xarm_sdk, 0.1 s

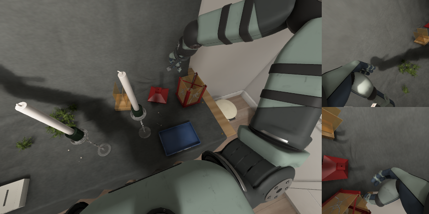R 541 -259 267, -1 -26 -97, 99 10 -4, 30, tips 12 18 105, 20 61 105, 5 61 105, -8 34 56. L 419 554 519, 0 0 -100, -98 19 0, 81, tips 13 10 103, 18 -89 104, 3 -90 105, -11 -90 102. Base. Head -20 59. Camera 119 -21 686, 48 -18 -86, -34 -94 0
right.set_servo_cartesian([540.6, -259.0, 267.0, -177.5, 14.6, 96.6])
right.set_gripper_position(318)
right.move_thumb(12.5, 18.0, 104.5)
right.move_index(20.0, 61.0, 105.4)
right.move_middle(5.5, 60.5, 105.2)
right.move_ring(-8.1, 33.7, 55.7)
left.set_servo_cartesian([418.9, 553.5, 519.1, 179.9, -0.2, -101.1])
left.set_gripper_position(850)
left.move_thumb(12.6, 10.3, 103.3)
left.move_index(17.7, -89.0, 104.3)
left.move_middle(3.4, -89.5, 105.3)
left.move_ring(-10.6, -90.1, 102.1)
base.move(0.0, 0.0, 0.0)
head.move(-19.9, 59.0)

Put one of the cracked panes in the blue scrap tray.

right.set_servo_cartesian([485.7, -288.7, 271.8, -179.1, 14.8, 91.2])
right.set_gripper_position(313)
right.move_thumb(12.7, 18.4, 104.6)
right.move_index(19.9, 61.0, 105.4)
right.move_middle(5.4, 61.1, 104.9)
right.move_ring(-8.1, 33.8, 56.0)
left.set_servo_cartesian([417.9, 553.2, 519.7, 179.9, -0.1, -101.1])
base.move(-0.1, -0.1, 0.0)
